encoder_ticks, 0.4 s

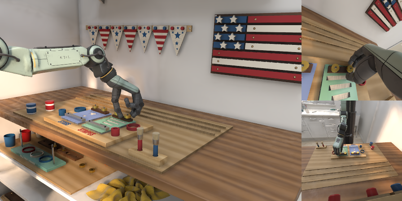R joints -19 2 89 -19 -58 32, 582 134 66, 3 -1 -100, 99 -12 3, 31, tips 19 31 149, 31 81 150, 8 81 150, -13 48 79. Torso joints 811. Base. Camera 192 -825 380, 45 86 -24, 89 -45 2
1826,2073,3065,1828,1392,2408,31,19,31,149,31,81,150,8,81,150,-13,48,79,811,0,0,2048

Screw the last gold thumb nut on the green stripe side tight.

1893,2066,3071,2020,1444,2096,23,20,36,149,31,75,150,8,76,150,-13,48,79,811,0,0,2048
